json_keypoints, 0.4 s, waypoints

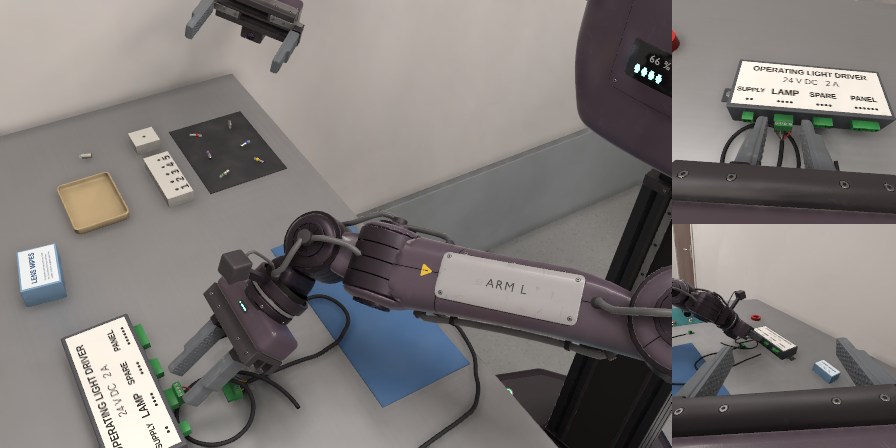R 303 -518 232, 83 55 -7, 55 -79 27, 110. L 579 -234 43, 79 -15 -59, -19 -98 0, 35. Camera 763 213 707, -48 -55 -68, -76 65 2
{"right": {"points": [203.9, -584.8, 240.7, 267.7, -467.0, 215.0, 339.2, -569.9, 249.6]}, "left": {"points": [484.4, -215.7, 114.6, 574.1, -260.6, 43.3, 584.4, -206.9, 43.3]}}

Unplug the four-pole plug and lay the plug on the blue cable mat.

{"right": {"points": [203.5, -584.6, 240.9, 267.4, -466.8, 215.1, 338.9, -569.7, 249.9]}, "left": {"points": [491.5, -216.7, 110.0, 581.2, -261.7, 38.7, 591.5, -208.1, 38.7]}}
